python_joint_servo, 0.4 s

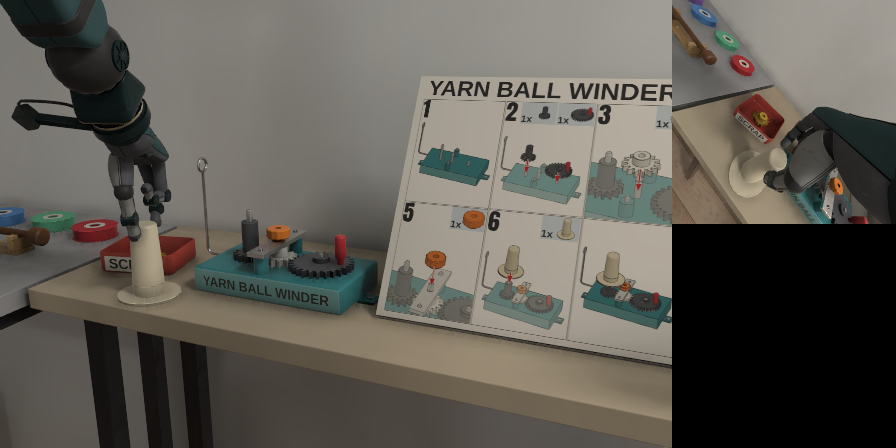R joints -2 20 116 7 0, 598 30 835, 0 0 -100, 100 3 0, 27, tips 15 18 124, 15 76 125, 6 43 74. Torso joints 479. Base. Camera -150 -388 1062, 94 22 -27, 22 -97 -2
arm.servo_j([-0.028, 0.352, 2.026, 0.115, -0.003])
arm.gripper.move(0.027)
arm.move_thumb(0.015, 0.018, 0.124)
arm.move_index(0.015, 0.076, 0.125)
arm.move_middle(0.006, 0.043, 0.074)
torso.move(0.479)
base.move(0.000, 0.000, 0.000)

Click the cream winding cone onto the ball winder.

arm.servo_j([-0.027, 0.376, 2.033, 0.081, -0.003])
arm.move_thumb(0.015, 0.017, 0.124)
